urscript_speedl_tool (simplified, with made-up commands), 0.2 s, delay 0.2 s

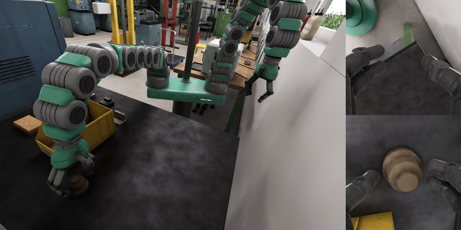R -249 474 262, -4 99 -16, -46 -16 -87, 61, tips 0 -40 146, 12 39 147, -12 39 147. L 404 311 616, 0 100 0, 46 0 -89, 46, tips 0 32 146, 12 -31 147, -12 -31 147. Camera 512, 6 59 80, 99 -10 0

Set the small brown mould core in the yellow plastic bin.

right: speedl(in_tool([0.000, 0.000, 0.000, 0.00, 0.00, 0.00]), a=5)
right: rq_move(152)
right: set_thumb([0.000, 0.013, 0.000])
right: set_index([0.000, -0.013, 0.000])
right: set_middle([0.000, -0.013, 0.000])
left: speedl(in_tool([0.000, 0.000, 0.000, 0.00, 0.00, 0.00]), a=5)
left: rq_move(161)
left: set_thumb([0.000, 0.000, 0.000])
left: set_index([0.000, 0.000, 0.000])
left: set_middle([0.000, 0.000, 0.000])
